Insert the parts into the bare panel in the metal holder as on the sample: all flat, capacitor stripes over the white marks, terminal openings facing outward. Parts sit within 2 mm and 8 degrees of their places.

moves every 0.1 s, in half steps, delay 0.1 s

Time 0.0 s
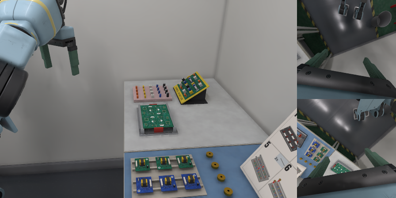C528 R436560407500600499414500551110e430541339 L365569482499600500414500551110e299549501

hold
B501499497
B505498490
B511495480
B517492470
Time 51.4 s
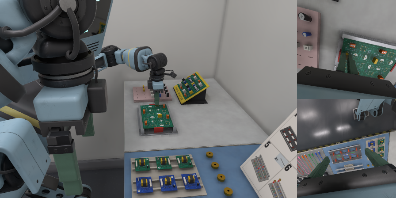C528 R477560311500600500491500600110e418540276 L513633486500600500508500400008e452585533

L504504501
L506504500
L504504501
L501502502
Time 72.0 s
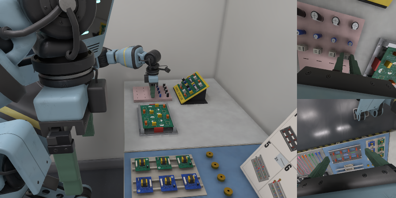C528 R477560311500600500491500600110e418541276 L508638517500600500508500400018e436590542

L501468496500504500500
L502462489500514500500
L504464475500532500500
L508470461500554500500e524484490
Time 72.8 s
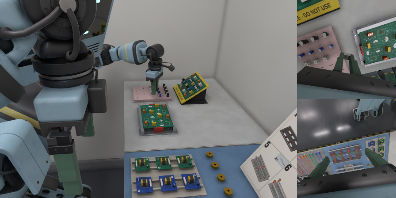C528 R477560311499600500491500600110e418541276 L512628504500600500449500414018e442586539

L514500436500586500500e537496479
L514500436500586500500e538496476
L514500436500586500500
L514500438500586500500
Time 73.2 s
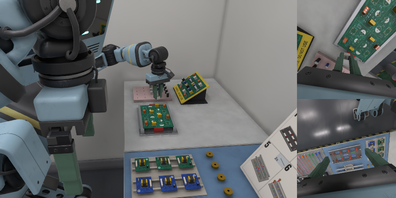C528 R477560311500600500491500600110e418541276 L514628490500600500407500462018e451585534

L516500437500586500500
L516500437500586500500
L514500436501586497500e539496465
L514500436501584497500e536490464
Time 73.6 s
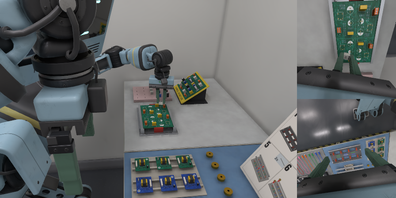C528 R477560311500600500491500600110e418541276 L518628476500600500403500525018e459585527

L514500438500584500500
L514500438500586500500
L514502436500586500500
L514502438502584499500
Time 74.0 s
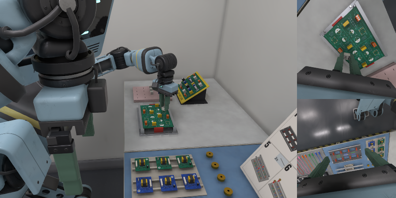C528 R477560311500600500491500600110e418541276 L521628463500600500438500578018e467584519

L513504445502574499500
L510510456500560500500
L507516470500542500500
L505520483499524498500
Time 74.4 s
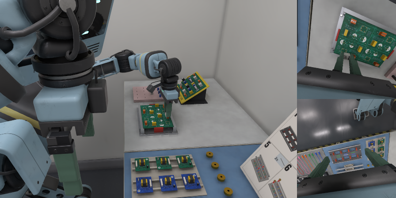C528 R477560310500600500491500600110e418541276 L523629452500600500480500598018e474585511

L503518490499512498500
L501514496
hold
hold
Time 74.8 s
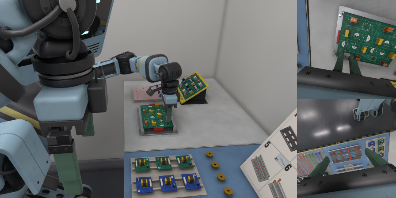C528 R477560311500600500491500600110e418541276 L524632450501600500492500600018e475587509

hold
L500506500501500502500e501494497
L500510500
L499510498
L500506500
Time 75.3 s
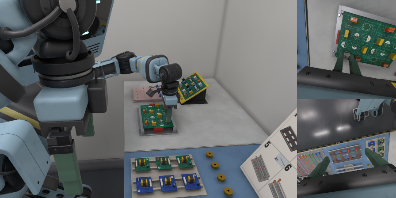C528 R477560311500600500491500600110e418541276 L524634450500600500492500600018e475587509

L499504503
L498502505
L497502503
hold
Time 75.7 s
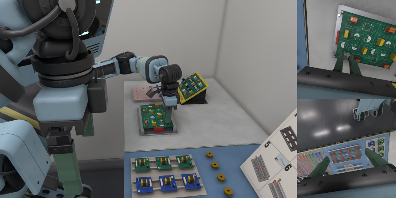C528 R477560311500600500491500600110e418541276 L524635450500600500492500600018e475587510

L499500498
L501500497
L499504498
L500508500
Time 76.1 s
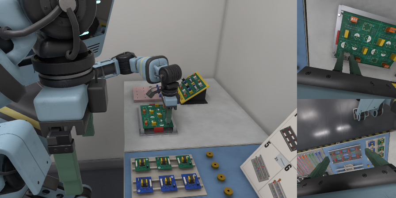C528 R477560311500600500491500600110e418541276 L524635450500600500491500600018e475587510

hold
hold
hold
L500500500500500500514
L500500500500500500507
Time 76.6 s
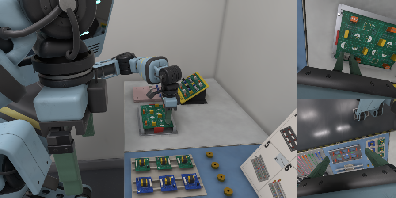C528 R477560311500600500491500600110e418541276 L524636450500600500492500600018e475588510

hold
hold
hold
hold
L500494500
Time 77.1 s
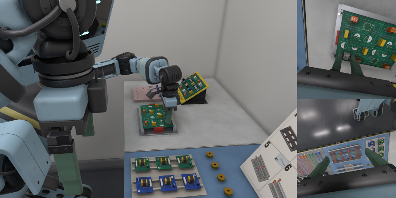C528 R477560311500600500491500600110e418541276 L524636450500600500491500600025e475588510

L498482501
L498470507
L495466521
L489470548500500500505
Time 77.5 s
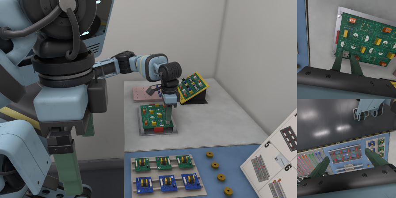C528 R477560310500600500491500600110e418541276 L523631451500600500492500600025e475586510

L485478579
L481488604
L475496619
L475500623e426506572
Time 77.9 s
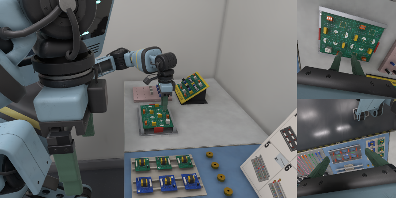C528 R477560311500600500491500600110e418541276 L520627469500600500492500600030e467585520

L475500625e425504564
L475502625e428506555
L474506626e430508548
L475514625500500500500
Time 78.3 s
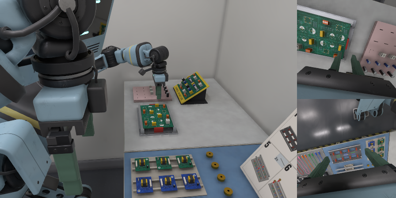C528 R477560311500600500491500600110e418541276 L514628496500600500492500600030e451587534

L476522620
L478526607
L481526587
L489520559
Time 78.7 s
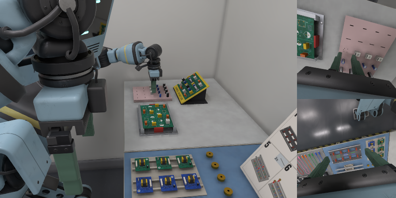C528 R477560311500600500491500600110e418541276 L509632521500600499492501600030e437590542

L493514536
L498506518
L500502506
hold
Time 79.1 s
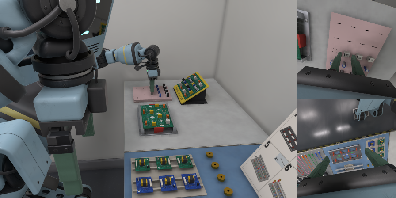C528 R477560311500600500491500600110e418541276 L508635527500600499492500600030e433592543

hold
hold
hold
L499500498
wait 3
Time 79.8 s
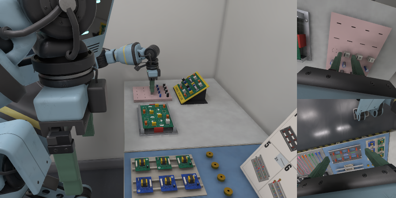C528 R477560311500600500491500600110e418541276 L508635527500600500492500600030e433592543

L500510500
L498518501
L498518501
L500512500500500500495
L500508500
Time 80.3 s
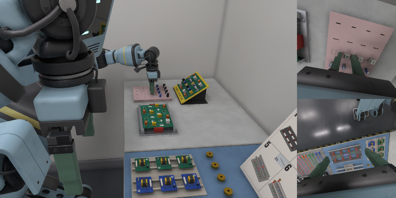C528 R477560311500600500491500600110e418541276 L507637527500600500492500600030e433593544

L500504500500500500485
hold
hold
hold
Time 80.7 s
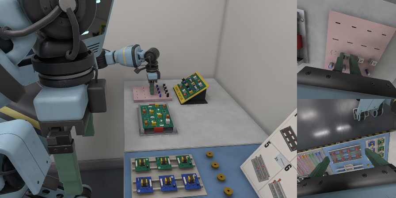C528 R477560311500600500491500600110e418541276 L508639527500600500492500600018e433593544

L500498500
L500488500
L502474499
L502462495500490500500
L502458487500478500500
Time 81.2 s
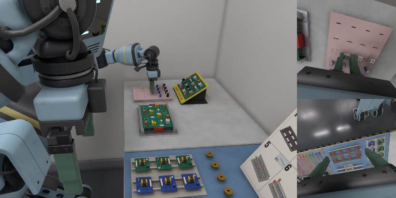C528 R477560311500600500491500600110e418541276 L508635527500600500491500600018e433592544

L505462473500458500500e515480495
L508470463500438500500
L512480456500424500500
L513490451498418501500
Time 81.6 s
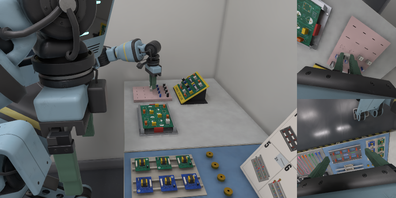C528 R477560311499600500491500600110e418541276 L509628522500600500462500593018e436589542

L512496449498414501500
L512500449498414501500
L514502449498414501500
L514500449498412501500e525490487
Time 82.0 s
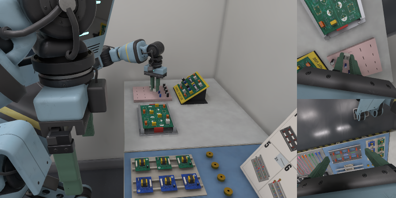C528 R477560311500600500491500600110e418541276 L512627510500600500411500546018e442588540

L512498449500412500500
L512498449500414500500
L512500449498414501500
L514502449497414499500
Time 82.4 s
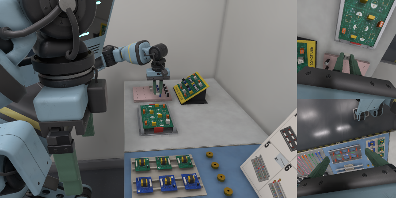C528 R477560311500600500491500600110e418541276 L514626501500600500400500491018e448587536

L515500450499414498500e529488479
L513500451500414500500
L512502449498412501500
L512508449498412501500
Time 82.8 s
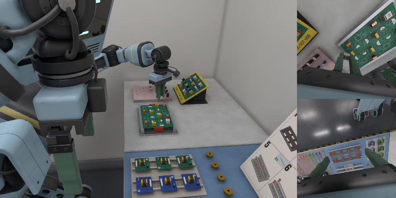C528 R477560311500600500491500600110e418540276 L517627488500600500431500428018e454585532

L513510451498414501500
L511516454500420500500
L510522461500432500500e523496480
L509524470500448500500
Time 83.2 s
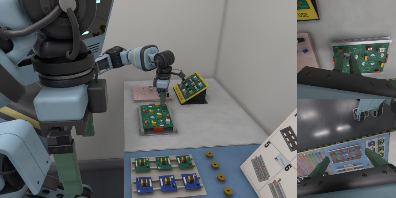C528 R477560311500600500491500600110e418541276 L520630478500600500485500401018e460585527

L504516482500466500500
L502510489498482501500
L501504496500492500500
hold
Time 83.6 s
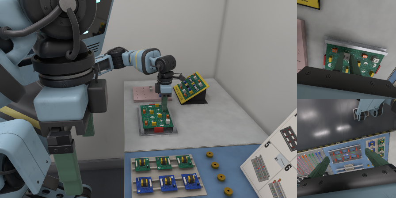C528 R477560311500600500491500600110e418540276 L521633474500600500507500400018e463585525

L500500500500500500500
hold
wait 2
L500504500
L500510500
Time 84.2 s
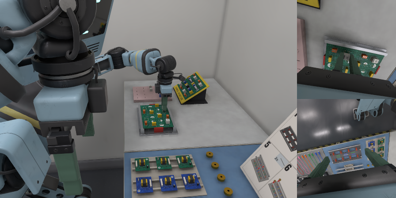C528 R477560311500600500491500600110e418540276 L521633474500600500508500400018e463585524

L500510500
L500506500
L503504501
L505502502
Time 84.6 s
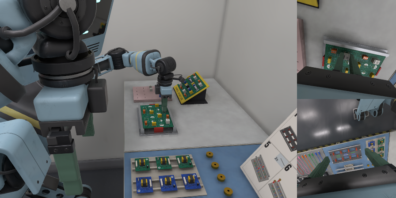C528 R477560311500600500491500600110e418540276 L521634474500600500508500400018e463586525

hold
L501502502
L498500501
L496500499
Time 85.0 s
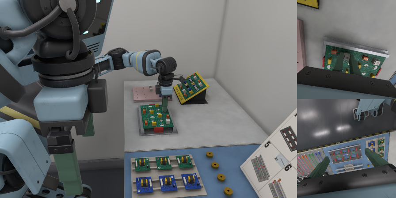C528 R477560311500600500491500600110e418540276 L522635474500600500508500400018e463586524

L497504499
L499508498
hold
L500502500
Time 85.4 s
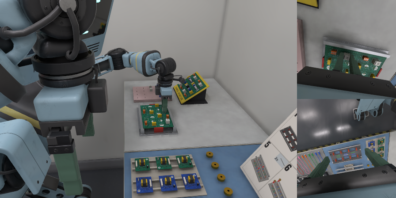C528 R477560311500600500491500600110e418540276 L521636474500600500508500400018e463587525

hold
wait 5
L498502501500500500515
L498502501500500500507
hold
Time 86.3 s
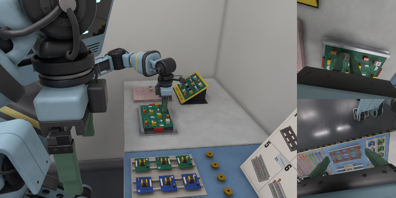C528 R477560311500600500491500600110e418540276 L521636474500600500508500400026e463587525

hold
L501492502
L501480502
L500470500
L499466498
